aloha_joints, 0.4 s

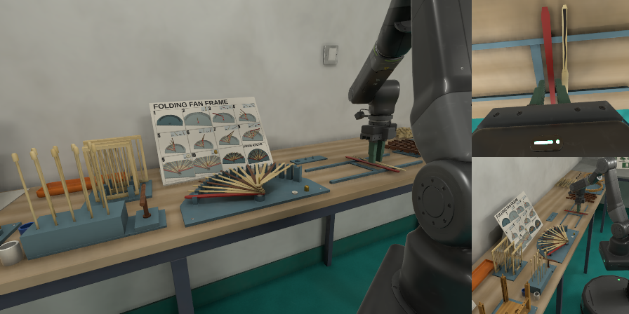R joints 54 35 87 0 57 -30, 290 -433 26, 0 0 -100, -40 -92 0, 21. Torso joints 334. Base. Camera 97 425 266, 70 -67 -27, -70 -71 -6
[0.947, 0.615, 1.526, -0.004, 0.998, -0.530, 0.19, 0.334, 0.000, 0.000, 0.000]

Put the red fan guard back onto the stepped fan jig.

[0.950, 0.636, 1.531, -0.004, 0.971, -0.534, 0.19, 0.334, 0.000, 0.000, 0.000]
